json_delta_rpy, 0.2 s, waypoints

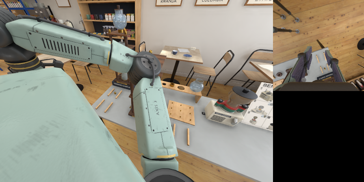R 135 489 347, -5 15 -99, -15 98 16, 42. Base. Head 48 42. Camera 213 62 616, 50 55 -67, 74 -67 0

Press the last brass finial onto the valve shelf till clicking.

{"arm": {"position": {"x": -32.7, "y": 17.6, "z": -39.0}, "rotation": {"roll": -8.9, "pitch": -0.2, "yaw": -10.5}}, "base": {"forward": 0.2, "left": 0.1, "turn_left": 0.0}, "head": {"pan": -0.1, "tilt": 0.0}}
